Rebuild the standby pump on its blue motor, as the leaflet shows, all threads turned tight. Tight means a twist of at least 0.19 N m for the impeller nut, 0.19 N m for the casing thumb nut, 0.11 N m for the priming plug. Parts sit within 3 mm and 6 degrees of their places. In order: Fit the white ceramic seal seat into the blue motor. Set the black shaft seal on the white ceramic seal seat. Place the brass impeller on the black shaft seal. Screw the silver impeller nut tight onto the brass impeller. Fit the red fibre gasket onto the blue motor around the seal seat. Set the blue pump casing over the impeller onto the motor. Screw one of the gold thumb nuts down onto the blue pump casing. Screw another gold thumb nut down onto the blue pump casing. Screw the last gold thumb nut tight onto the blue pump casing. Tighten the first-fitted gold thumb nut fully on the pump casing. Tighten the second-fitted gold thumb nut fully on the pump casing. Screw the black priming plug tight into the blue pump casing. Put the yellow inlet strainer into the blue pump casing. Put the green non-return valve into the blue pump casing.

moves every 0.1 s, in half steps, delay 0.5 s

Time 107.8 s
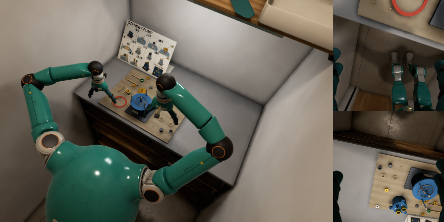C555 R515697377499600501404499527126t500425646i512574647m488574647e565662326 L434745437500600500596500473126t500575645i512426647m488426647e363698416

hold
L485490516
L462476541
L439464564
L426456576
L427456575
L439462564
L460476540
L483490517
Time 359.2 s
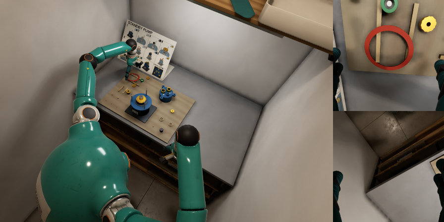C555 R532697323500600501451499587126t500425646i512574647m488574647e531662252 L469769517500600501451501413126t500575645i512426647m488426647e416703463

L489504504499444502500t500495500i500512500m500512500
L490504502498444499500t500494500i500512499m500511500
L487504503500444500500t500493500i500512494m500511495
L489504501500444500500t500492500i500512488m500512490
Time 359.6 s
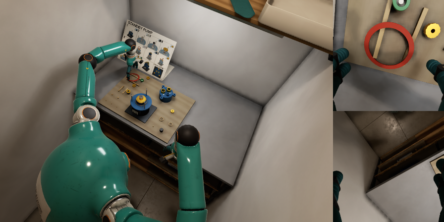C555 R532697323500600501451499587126t500425646i512574647m488574647e531662252 L467769517501600501481501402104t500561645i512440647m488440647e415703463

L490504502500444500500t500491499i500512485m500513484
L490504502500444500500t500491495i500511489m500511488e498492499
L487504503497444500500t500491492i500510495m500510493
L489502501498444499500t500491489i500510499m500510498
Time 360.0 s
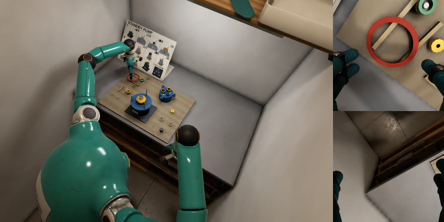C555 R532697323500600501451499587126t500425646i512574647m488574647e531662252 L465770518500600500518500402086t500555646i512453646m488452647e414703463

L487504503500444500500t500488488i500510500m500511500
L490504502500444500500t500490492i500505500m500505500
L490506502499444502500t500492495i500505500m500505500
L490504502499444502500t500494499
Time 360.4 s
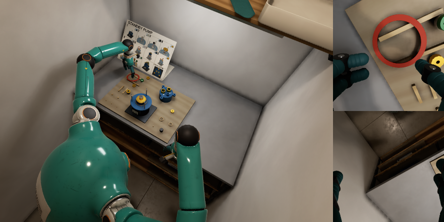C555 R532697323500600501451499587126t500425646i512574647m488574647e531662252 L462771518500600500561500420056t500543643i512470631m488469631e413702462

L490504502500448500500t500495500i500502500
L493502502500466500500t500494500m500500499
Lt500496499i500502499m500501499
Lt500497500i500500499m500501500
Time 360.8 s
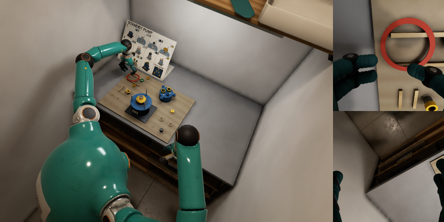C555 R532697323500600501451499587126t500425646i512574647m488574647e531662252 L460772519500600500588500452034t500530630i512480631m488479631e412702462

Li500501499
L500504500t500497500i500499500
L498522499t500498499i500501500m500501500
L500540497t500498500i500499501m500500501
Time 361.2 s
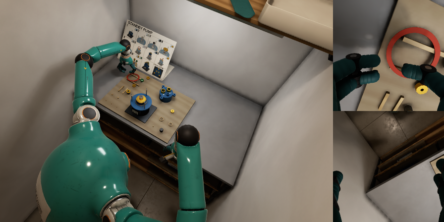C555 R532697323500600501451499587126t500425646i512574647m488574647e531662252 L458772519500600500598500481025t500523630i512482631m488481630e411702462

L501544498m500499500
L502540501
L499530502
L500522500
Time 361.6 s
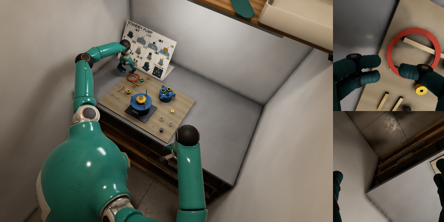C555 R532697323500600501451499587126t500425646i512574647m488574647e531662252 L458774519500600500598500481021t500520629i512483630m488482630e411702462

L500512500
Lm500501500
hold
L500500500t500496500i500504500m500504500
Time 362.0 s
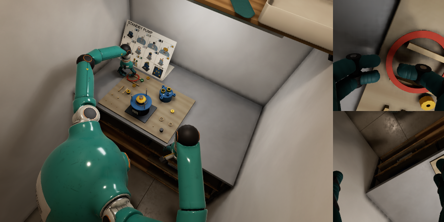C555 R532697323500600501451499587126t500425646i512574647m488574647e531662252 L458783519500600500598500481020t500519630i512482631m488482630e413705463

Lt500495500i500505500m500505500
Li500505500m500505500
Lt500496500i500505500m500505500
Lt500497500i500505500m500505500
Lt500497500i500505500m500505500
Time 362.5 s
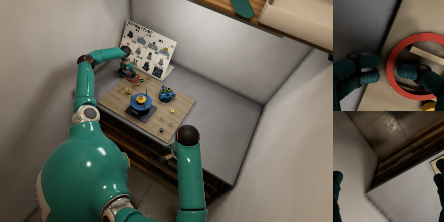C555 R532697323500600501451499587126t500425646i512574647m488574647e531662252 L458784519500600500598500480020t500519630i512482631m488482630e413705463

Lt500496500i500505500m500505500
Lt500496500i500505500m500505500
Lt500500499i500501499m500500499
Lt500499498i500502497m500501498
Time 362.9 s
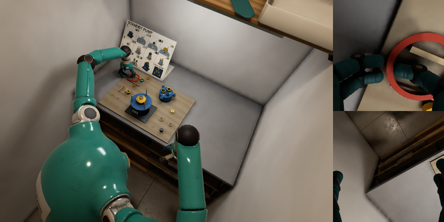C555 R532697323500600501451499587126t500425646i512574647m488574647e531662252 L458784519500600500598500480009t500514630i512488631m488488630e413705463

L500500500t500498498i500503497m500502498
L500492500t500497498m500503499
L500484500
L500472500
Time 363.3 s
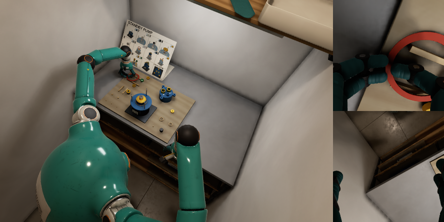C555 R532697323500600501451499587126t500425646i512574647m488574647e531662252 L458784519500600500598500480002t500511630i512492632m488492631e413705463

L500466500
L500476500
L500492500
hold
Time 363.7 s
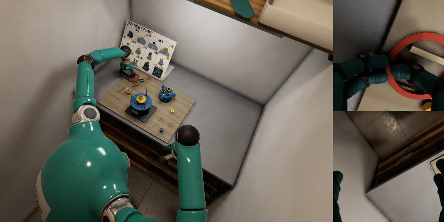C555 R532697323500600501451499587126t500425646i512574647m488574647e531662252 L458783519500600500598500480002t500511629i512492630m488492630e412705463

hold
L494494495499500492500
L489490491498500486500
L491492495
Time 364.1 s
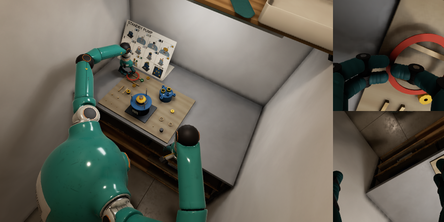C555 R532697323500600501451499587126t500425646i512574647m488574647e531662252 L458778519500600500598500480001t500511629i512493630m488493630e412703462

L498498499498500496500
hold
L500500500
L500500500
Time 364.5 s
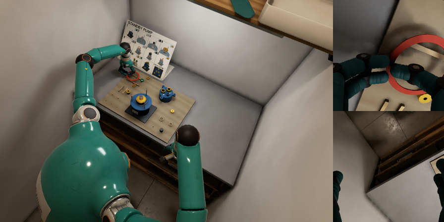C555 R532697323500600501451499587126t500425646i512574647m488574647e532662252 L458777519504600500598496481000t500511629i512493630m488493630e408702461

L500508503
L502518504
L502522504
L502520501
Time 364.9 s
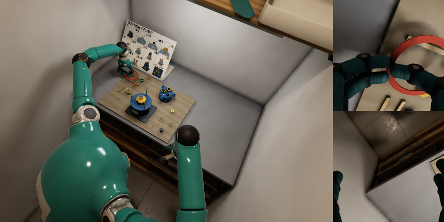C555 R532697323500600501451499587126t500425646i512574647m488574647e531662252 L457777518507600499598493481000t500511629i512493630m488494630e408701461

L500518500
L500514500
L500508500
hold
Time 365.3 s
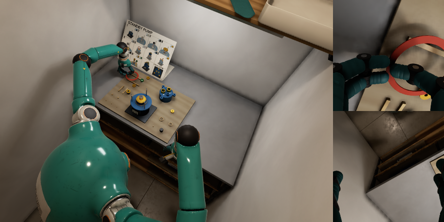C555 R532697323500600501451499587126t500425646i512574647m488574647e531662252 L457779519507600499598493481000t500510629i512494630m488494630e409703462

hold
L500500500
Li500501500
Lt500499500
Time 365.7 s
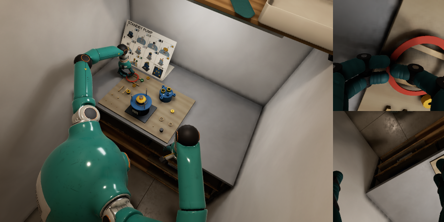C555 R532697323500600501451499587126t500425646i512574647m488574647e531662252 L457782519507600499598493481000t500510629i512494630m488494630e409703462

Lt500501500i500499500m500499500
Lt500502500i500497500m500498500
Lt500504500i500496500m500496500
Lt500505500i500495500m500495500
Lt500511501i500490500m500490500
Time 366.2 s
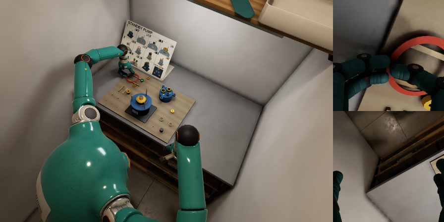C555 R532697323500600501451499587126t500425646i512574647m488574647e531662252 L457783519507600499598493481000t500510629i512494630m488494630e409704462

Lt500511502i500491501m500491501
Lt500510502
Lt500506501
Lm500498500
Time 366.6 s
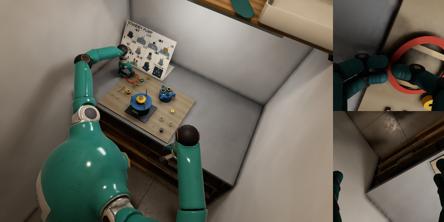C555 R532697323500600501451499587126t500425646i512574647m488574647e531662252 L457783519507600499598493481006t500514629i512490630m488490630e409704462

Lt500501499
L500498500t500499499
L500490500t500498499
L500480500t500497499
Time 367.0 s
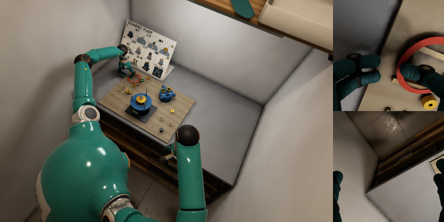C555 R532697323500600501451499587126t500425646i512574647m488574647e531662252 L457783519507600499598493481026t500525631i512482631m488482631e409704462

L500474500t500497499
L500472500t500497499
L500482500t500497500
L500494500
